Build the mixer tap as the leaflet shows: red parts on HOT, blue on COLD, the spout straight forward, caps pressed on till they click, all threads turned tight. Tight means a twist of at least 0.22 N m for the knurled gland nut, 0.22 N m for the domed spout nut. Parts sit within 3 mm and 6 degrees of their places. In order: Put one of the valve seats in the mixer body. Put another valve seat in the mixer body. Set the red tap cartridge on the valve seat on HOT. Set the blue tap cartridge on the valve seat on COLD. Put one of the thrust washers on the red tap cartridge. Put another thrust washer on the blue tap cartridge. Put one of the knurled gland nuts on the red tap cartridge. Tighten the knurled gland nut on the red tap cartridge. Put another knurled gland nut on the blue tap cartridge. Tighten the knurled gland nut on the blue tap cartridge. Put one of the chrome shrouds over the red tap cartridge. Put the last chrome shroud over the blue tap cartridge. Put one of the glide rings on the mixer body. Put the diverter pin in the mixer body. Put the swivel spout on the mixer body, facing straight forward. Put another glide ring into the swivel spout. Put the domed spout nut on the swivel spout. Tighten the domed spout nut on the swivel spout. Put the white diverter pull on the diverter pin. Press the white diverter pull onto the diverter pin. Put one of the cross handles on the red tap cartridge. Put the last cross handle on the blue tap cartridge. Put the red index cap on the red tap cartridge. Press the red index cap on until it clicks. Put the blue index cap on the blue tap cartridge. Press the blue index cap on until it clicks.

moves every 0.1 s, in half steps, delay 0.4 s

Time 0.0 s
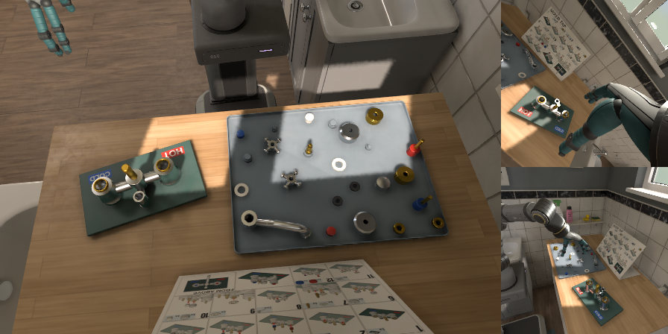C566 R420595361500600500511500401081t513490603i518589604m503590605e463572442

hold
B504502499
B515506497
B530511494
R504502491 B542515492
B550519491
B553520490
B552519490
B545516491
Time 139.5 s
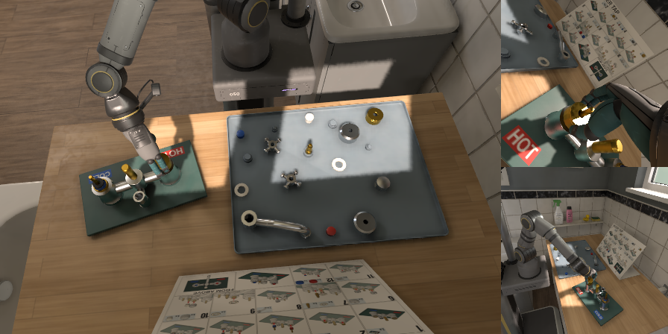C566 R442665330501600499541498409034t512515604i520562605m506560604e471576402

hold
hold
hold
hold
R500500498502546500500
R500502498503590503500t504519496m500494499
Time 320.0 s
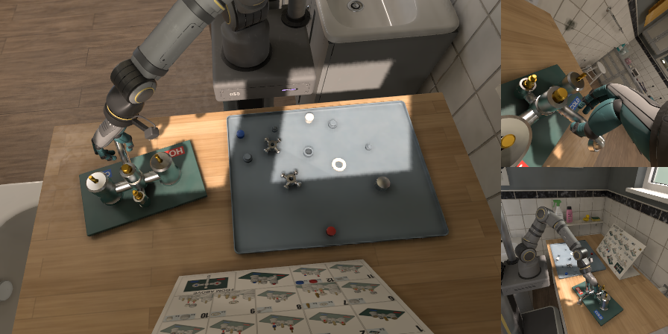C566 R419661336498600505408500460026t513520604i520559605m505558605e502580386

Rt500500501
Rt500497501i500504501m500497498
Rt500488502i498514502m499486489
Rt500478501i496524501m499481475
Rt500474498i495525498m500484467
Rt500480497i495517497m501491472
Ri496507497
hold
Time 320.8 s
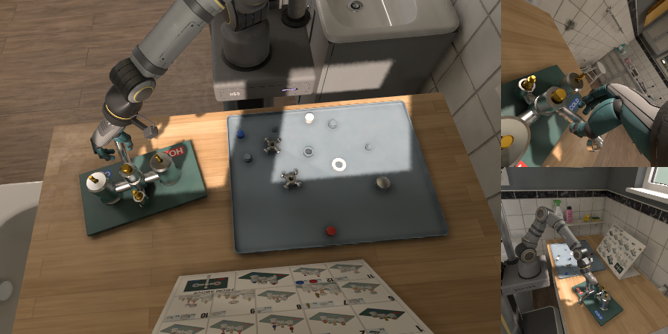C566 R419660336498600505408500460033t513513606i519568607m504549598e502580386

Rm500500496
Rm500500496
Ri500501500
Rm500500499
hold
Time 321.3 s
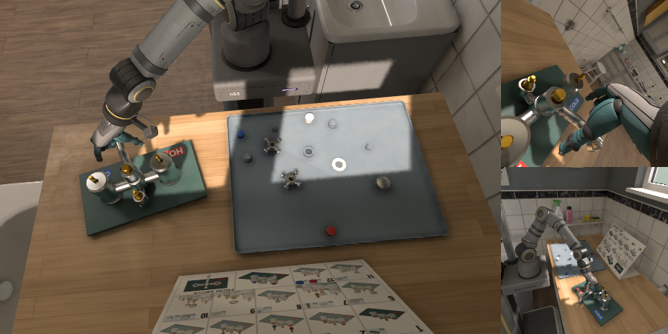C566 R419660336498600505408500460060t513490603i513588604m505536566e502580386

Rt500501500i500498501
R502486498500498500500t500506501i500489498
R505464497500496498500t500510500i500483491
R524450485499486496500t500512495i500485488
R554450471498472491500t500514488i500490489
R583470457496462489500t500511488i500497495
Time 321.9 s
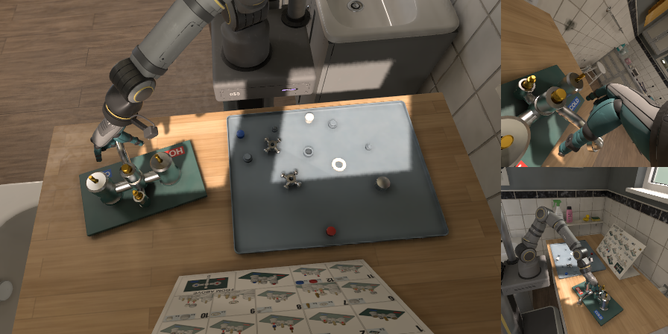C566 R419660336498600505408500460058t513491604i513586605m505536562e502579386

R602496447497456487500t500509491i500497498
R612518441497454487500t500503496i500498500
R615526438497454487500t500503499i500498500
R616528440497454487500
R617530444497454487500t500501500e504504493
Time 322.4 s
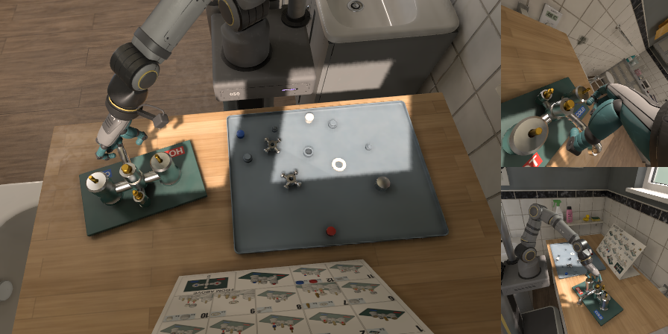C566 R432652329503600503419504442030t513510592i513568592m505536562e502574396

R618530449495454485500e513506487
R623530456495454485500e520508484
R624530467495454485500e519508490
R628532478497454487500e520508492
R627532490497454487500e521506497
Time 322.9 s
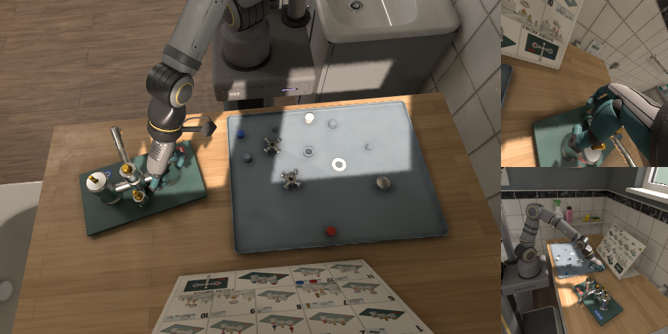C566 R459658316511599504445509417026t513513591i513566592m505536562e502574397

R629530500497454487500e525506499
R628530515495454485500e528506504
R626530524495454485500e531506507
R623528536497454485500e533506509
R621528544497454487500e534506512
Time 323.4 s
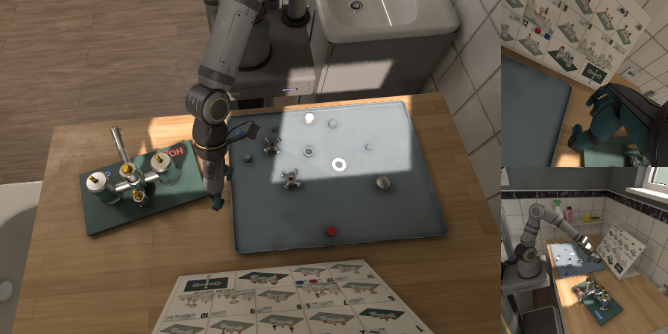C566 R488665311519598507479511403026t513513591i513566592m505536562e507576395

R618528549497454487500e530504513
R617526553497454487500e530506511
R617526555497454485500e531510509
R616526557497454485500e541516507
R613526554497456487500e546520506
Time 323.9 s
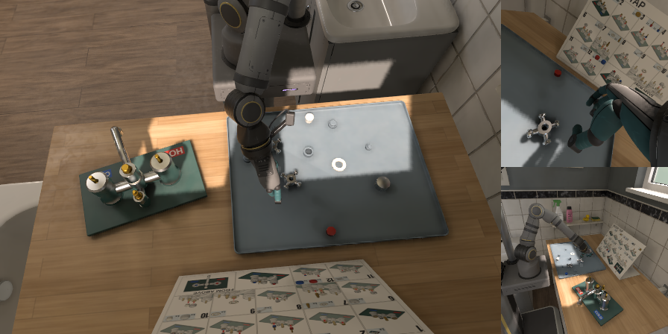C566 R516672319526596512515508402026t513513591i513566592m505536562e514577397

R609524551497458487500e554524506
R587528542498464489500e547528500
R559532528498474491500e544532494
R529528515499484494500e533528491
hold
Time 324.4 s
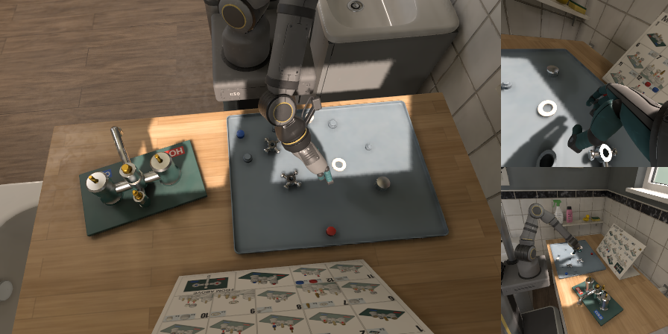C566 R542678331529594519548503413026t513513591i513566592m505536562e523580399

hold
hold
hold
hold
R500500500
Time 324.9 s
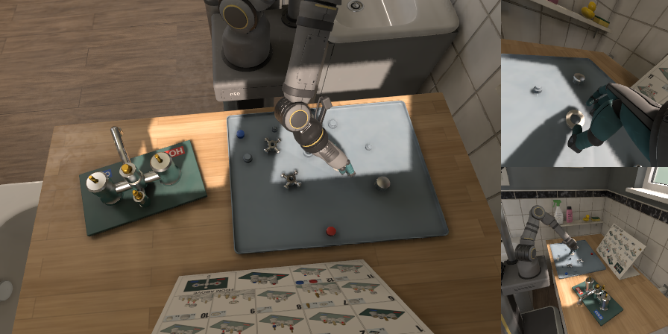C566 R550683335530593522559500420026t513513591i513566592m505536562e530585398

R504502501
R506506501
R508506502
R508508502e516510504
R506508501e521514505
R502510500e522516503
R500510500
R498510500
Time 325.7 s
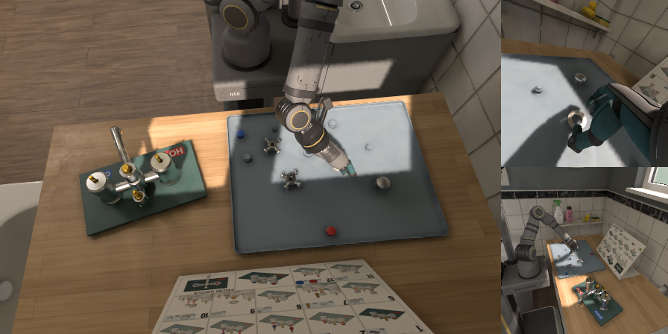C566 R552684336531593522559500419026t513513591i513566592m505536562e531586398

R498510500
R498510500
R498510500
R498510500
R498508498
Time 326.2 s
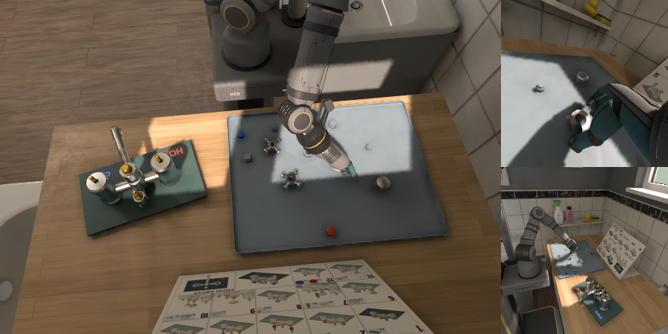C566 R552686336530593522559500419026t513513591i513566592m505536562e534588398

R498506498
R498506500
R498506500
R498500500
hold
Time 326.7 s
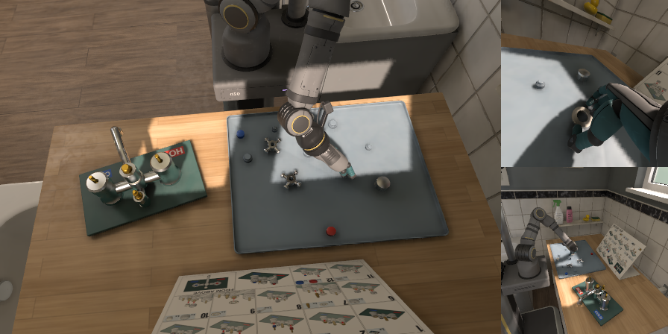C566 R552688336531593522559500419026t513513591i513566592m505536562e535590397

hold
Rt500501500
Ri500499500
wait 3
Rt500502500i500497500
Rt500504500i500495500
hold
Ri501495500
Rt500501500i500495500
Rt500499499i500498499
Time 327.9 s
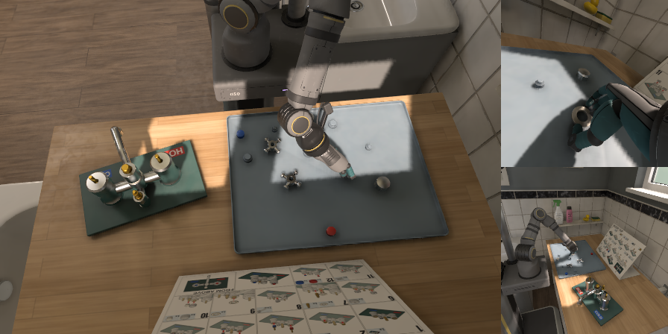C566 R552688336530593522559500419023t513515591i513563592m505536562e535590397

Rt500501499i500497498m500500498
Rt500502499m500500497
Rt500505499i500496499
Rm500500497
Rt500502500i501497500m500500497
hold
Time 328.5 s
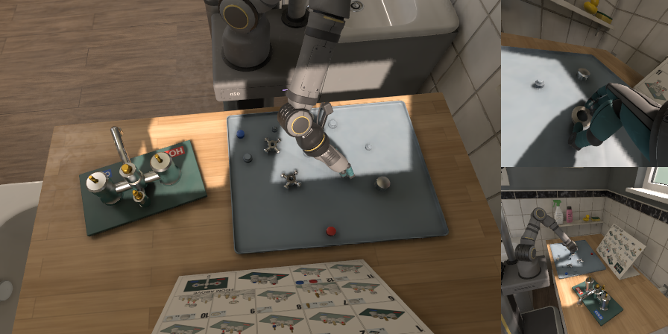C566 R552688336530593522559500419020t514516590i514559591m505536561e535590397

R500498500t500503499i501495499m500500498
R498488500500502500500m500500498
R494474499500504500500m500500498
R476462488500512500500t499501499i500496499m500501498
R455456480500522500500m500501500
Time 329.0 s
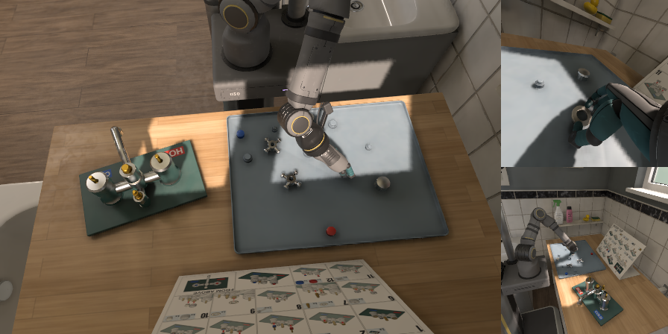C566 R552688336530593522559500419019t514517591i514560592m505537557e535590397

R429460468500534500500
R411468459500540500500m500500501
R402474453500542500500e474484490
R400478453500542500500e474488486
R398478452500544500500e477490485
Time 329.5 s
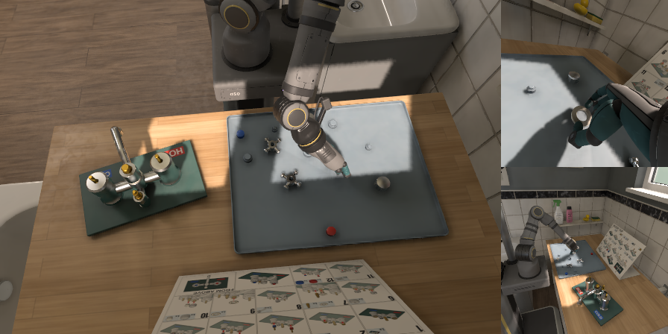C566 R546681333533593518549500413019t514517591i514560592m505537555e531585400

R398478454500544500500e483496486
R400478455500544500500e485498484
R400478455500544502500e486500482
R399478459500544502500
R396478462500544500500
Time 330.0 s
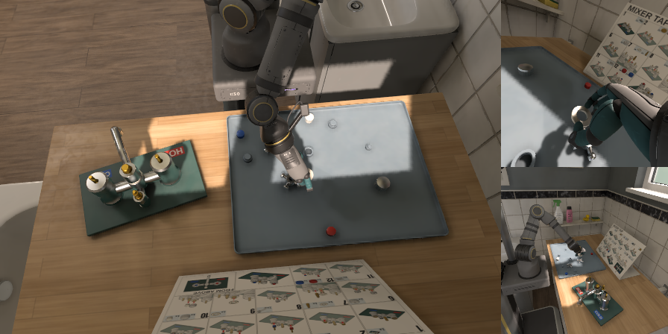C566 R524676322537592507518500402019t514517591i514560592m505537556e526583397

R394476470500544500500
R393476476500544500500
R391476484500544502500
R392476488500542502500
R390476496500542500500
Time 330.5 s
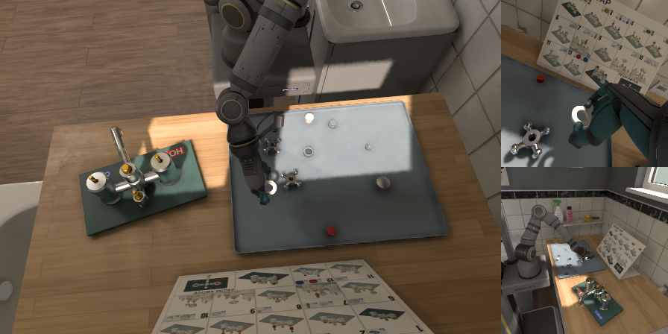C566 R501671313538592494484500401019t514517591i514560592m505537556e523583393

R391474502500544500500
R391476510500544500500
R394474515500544500500
R393476521502544502500
R396476526502544502500
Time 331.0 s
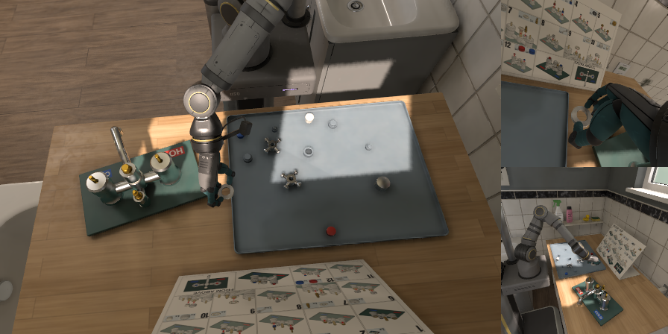C566 R476665311533593482452500412019t514517591i514560592m505537556e520583390

R395476530500544502500
R394476532500544500500
R394476532500544500500
R396476532500542500500
R403478529500540502500
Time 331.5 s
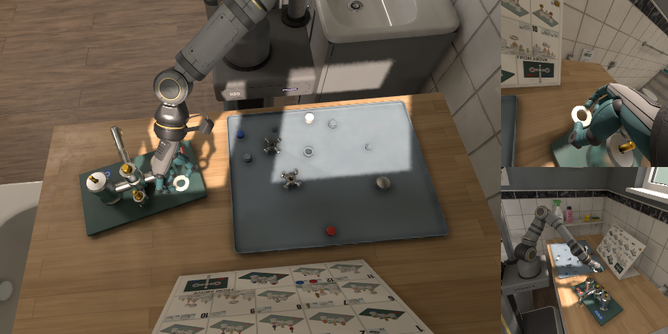C566 R452660316525593472425500433019t514517591i514560592m505537556e517583387

R414482528500536502500
R436496520502528500500
R460510514502520500500
R480514506
hold
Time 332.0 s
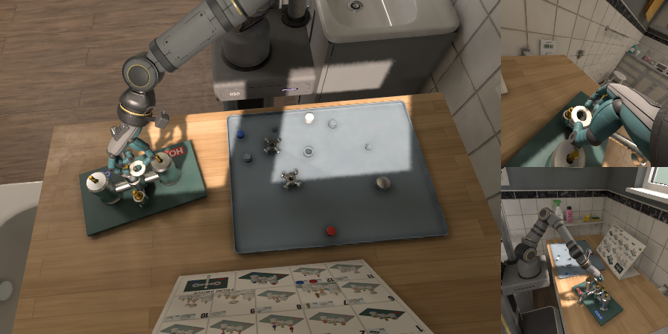C566 R430655323515593465408500460019t514517591i514560592m505537556e513586382

R498504500
hold
hold
hold
R500502498
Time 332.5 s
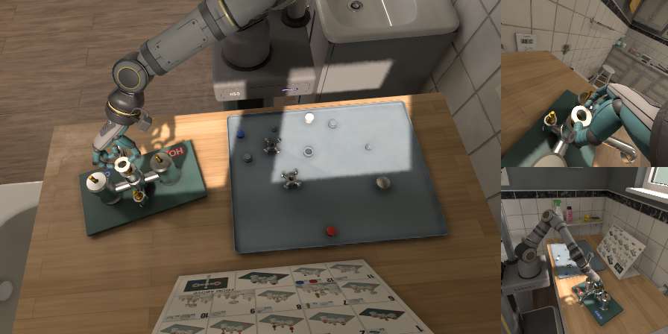C566 R424656325512593465405500468019t514517591i514560592m505537556e512588379

R501504496
R499508496
R498512498
R500514500
R500514500
R500512500
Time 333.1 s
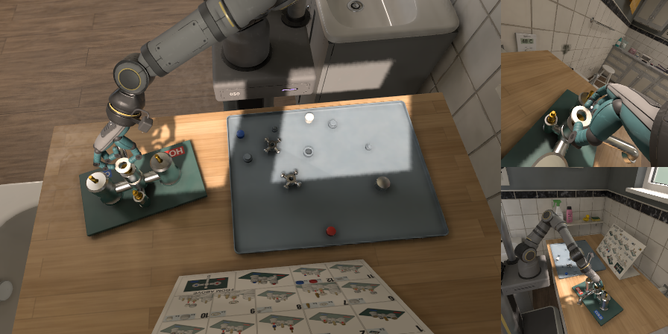C566 R425657324512593465405500468019t514517591i514560592m505537556e511588378

R500514500
R500514500
R498512500
R498508500
hold
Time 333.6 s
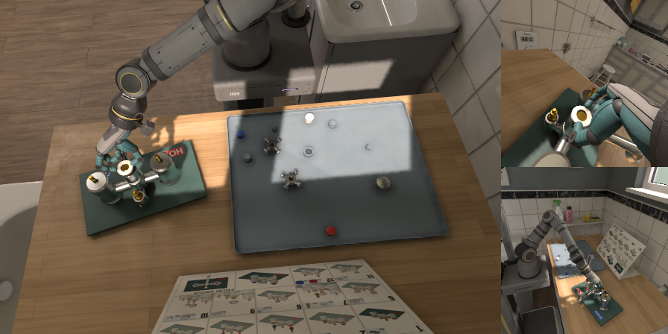C566 R425660324512593465405500468019t514517591i514560592m505537556e511589378

hold
hold
Rt500501500i501498499
Rt500501500i500499500
Rt500499500i500501500
Rt500498500i500502500
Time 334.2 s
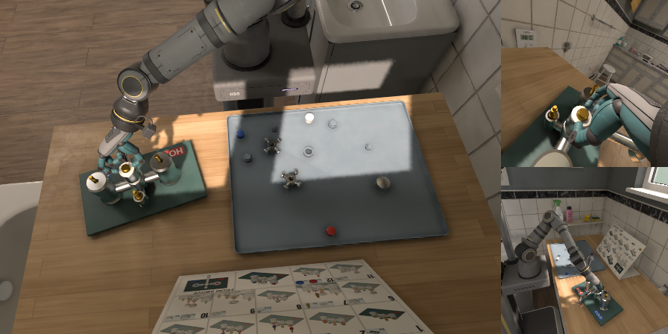C566 R425662324512593465405500468019t514517591i514560592m505537556e510589377

Rt500497500i500503500
Rt499496500i499506500m500500503
Rm500499504
Rm500500505
R500498500m500500504
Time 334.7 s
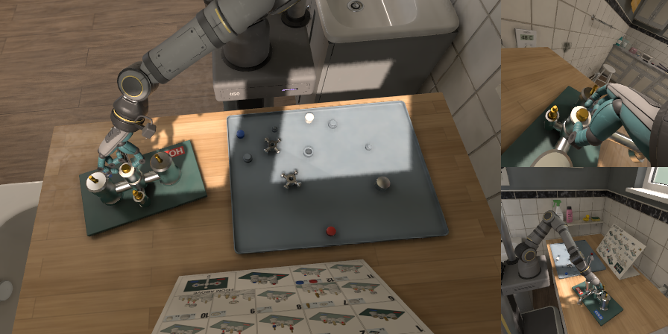C566 R425662324512593465405500468022t514515591i514561592m505537556e510589377

R500486500
R500472500
R500462498
R498464498
R498476500
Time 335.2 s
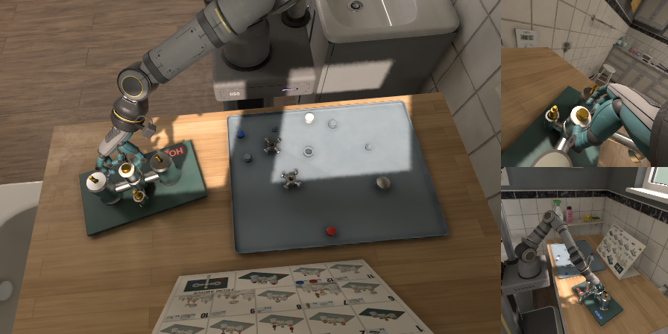C566 R425661324512593465405500468027t513512591i513566592m505537562e510589377

hold
hold
hold
hold
Rt501499503i500502504m500500504
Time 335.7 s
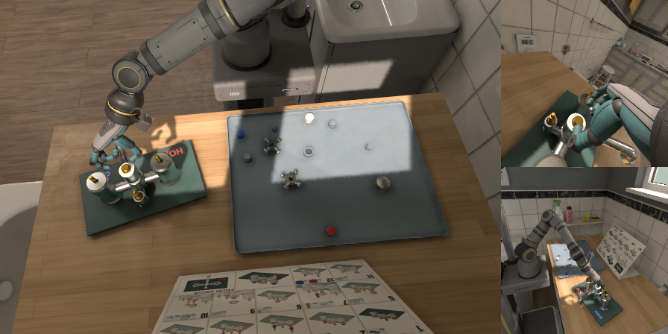C566 R425655324512593465405500468027t513512591i513566592m505537562e512588379

Rt501494510i502510511m499503519
Rt502485513i503517512m499522537
Rt500480509i505518508m500544538
Ri505509503m501548524
Rt499492500i504504500m501532506
Rt499496499i502502499m501516499
hold
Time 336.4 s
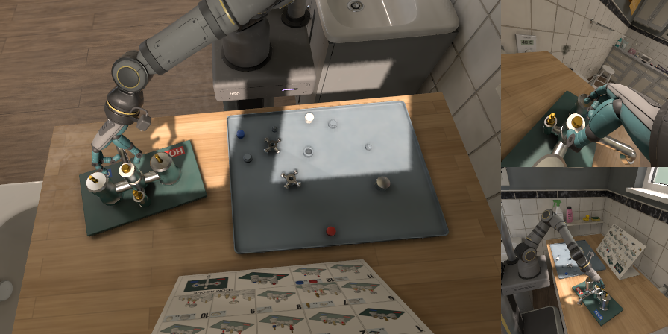C566 R425655324512593465405500468058t514499604i516584604m504555598e512588379

Ri501503499
hold
hold
hold
hold
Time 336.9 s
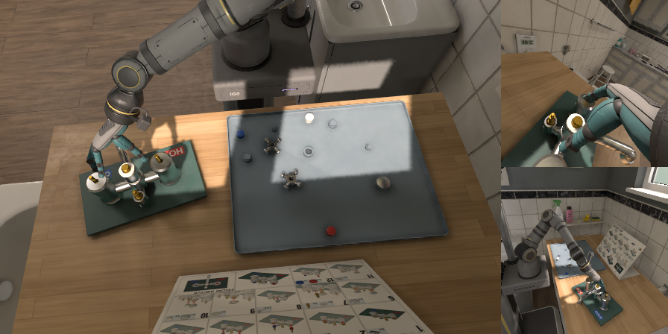C566 R425655324512593465405500468081t513490603i519586605m505589605e512588379

R507480497500498500500t500509502i500496501m500495501
R519466496500494502500t500514502i500491501m500490501
R551468493501482504500t500516501i500489500m500487500e534488532
R584486490503468507500t500512500m500489500e543484547
R609504488502460509500t500510500i500497498m500488500e546482558
R622514487502456509500t500505500i500495499m500489500e545482564
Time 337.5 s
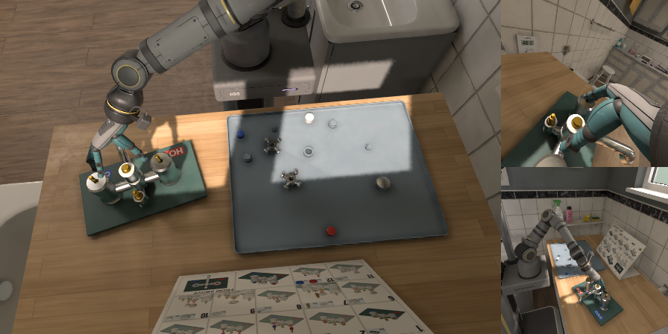C566 R426652324512593465406500467075t513496604i520582606m505585605e513587380

R626520487504456509500t500505500m500495500e541486563
R626522487504454509500i500495500m500496500e538490560
R626522487504454509500i500495500
R626520487504454509500t500499500i501500500m500499500
R628520488504456509500t500504500i500498500m500497500e528500549
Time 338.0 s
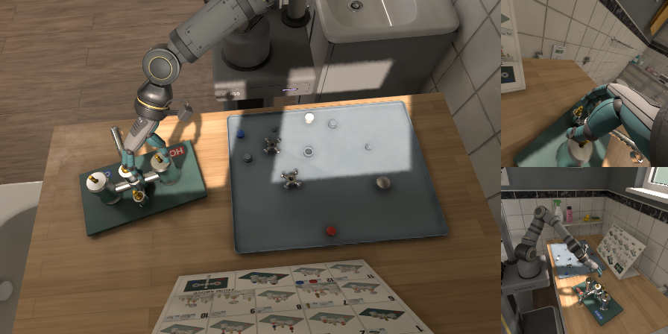C566 R449653321515594471419495442047t513510605i520572605m505568605e523584393

R627520490504456509500t500501500i500498500m500500499e527504543
R627520490502454509500t500503500m500499500e526506541
R627520492502454509500t500499500i500498500m500501500e522506538
R626520494504454509500e519508533
R626520496504456509500e518508529
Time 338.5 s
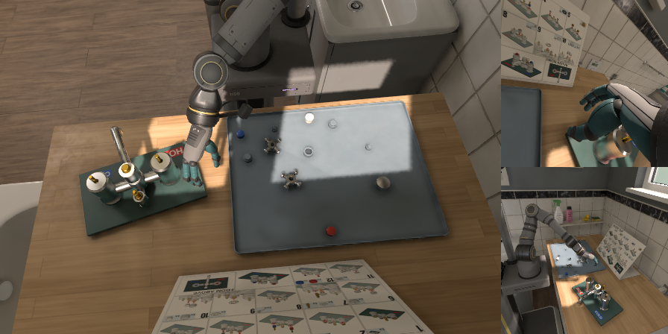C566 R478657319516596479444491417041t513514605i520568605m505565605e531583404

R626520498504456509500e517510526
R628522498502454509500e516510522
R627522500504454509500e516512518
R627520502504454509500e517514514
R626520504504456509500
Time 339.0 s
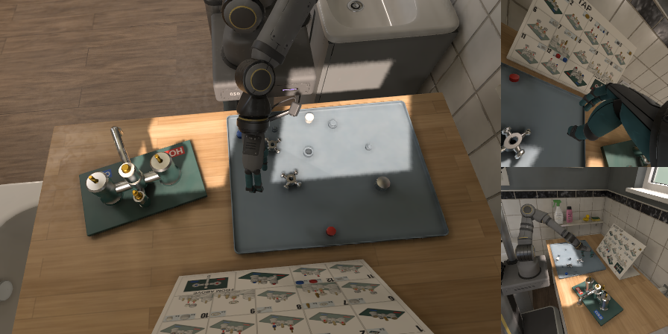C566 R507662318514598487477491403041t513513605i520566605m505566605e536585412

R628520506502454509500
R628520506502454509500
R628520506505454507500
R627520508504456509500
R625520508504456509500
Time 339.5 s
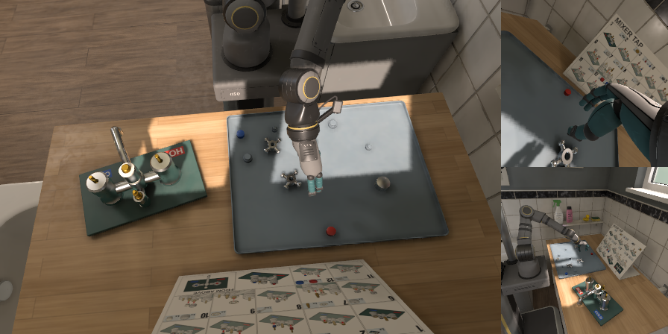C566 R535667318509599494513493401041t513513605i520566605m505566605e540589415

R621520509502458509500
R609520506503460507500
R581524504503470505500
R549528503502480502500
R520520501500490500500
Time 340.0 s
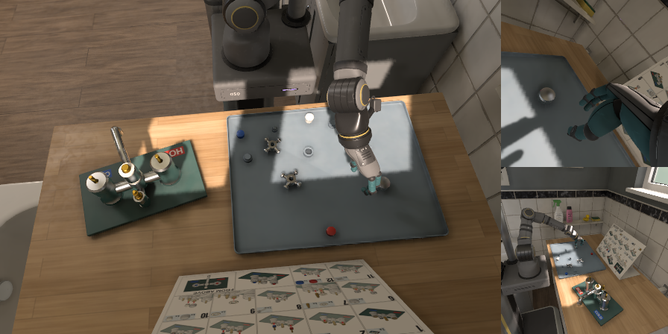C566 R564672320503600499546498411041t513513605i520566605m505566605e545595414

R506510499
hold
hold
hold
hold
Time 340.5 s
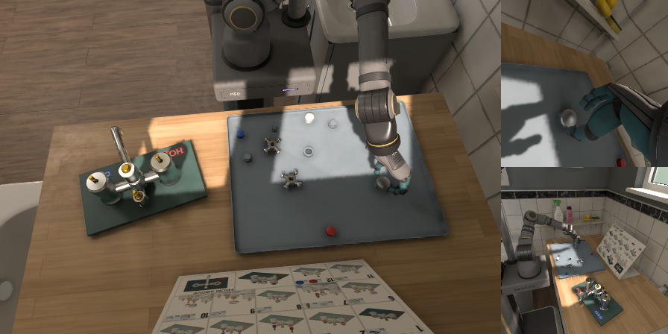C566 R576677321500600500559500419041t513513605i520566605m505566605e548599411

hold
R496498499
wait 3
R502506500
R503514503
R503526503
R502532500
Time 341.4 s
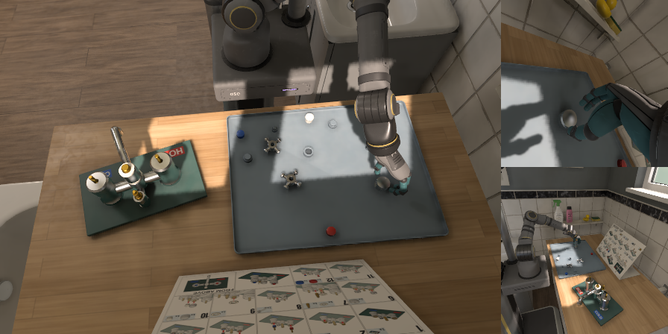C566 R575677321500600500559500419041t513513605i520566605m505566605e548599411

R500534500
R498528500
R498516500
hold
hold
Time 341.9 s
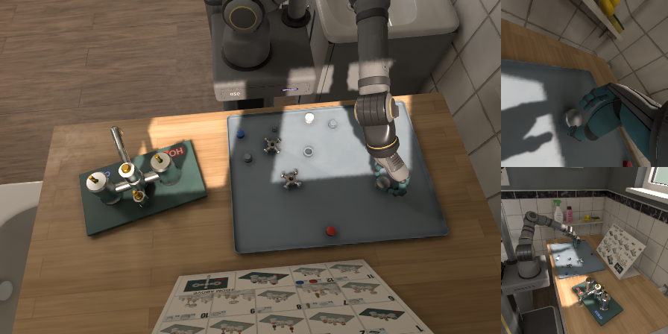C566 R576681321500600500559500419041t513513605i520566605m505566605e549601410

Rt500503500i500497500m500497500
R498500500t500505500i500495500m500495500
Ri500495500m500495500
Rt500505500i500495500m500495500
Rt500505500i500495500m500495500
Rt499500500i500495500m500495500
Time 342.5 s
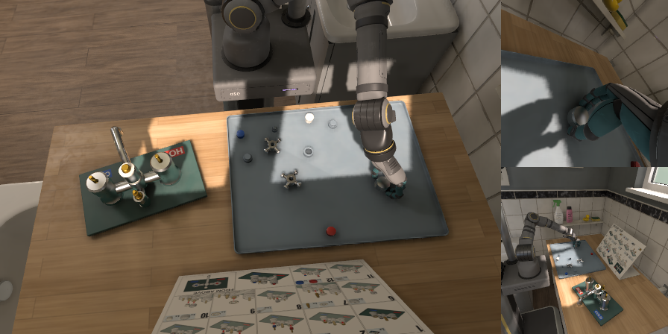C566 R576684321500600500559500419038t513514605i520565605m505565605e549602410

Rt500503499i500498499m500499499
Rt501512497i499495498m500496498
Rt502521494i499493498m500493497
Rt502522494i499491498m500491497
Ri499490498
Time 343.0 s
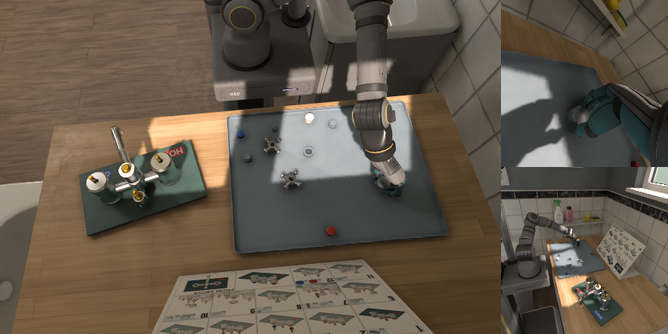C566 R576684321500600500559500419030t513517605i520559606m505558606e549602410

Ri498489498
Rm499490497
hold
hold
R478494499500502500500
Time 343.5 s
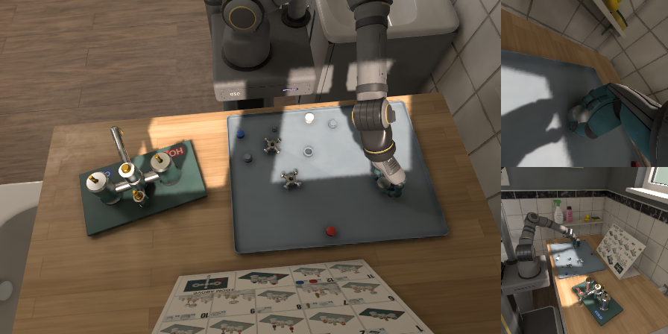C566 R576684321500600500559500419027t513520604i521559605m506559605e549602410

R455488498500506500500
R422478499500514500500
R400472498500522500500
R384466498500528500500
R375466498502532500500
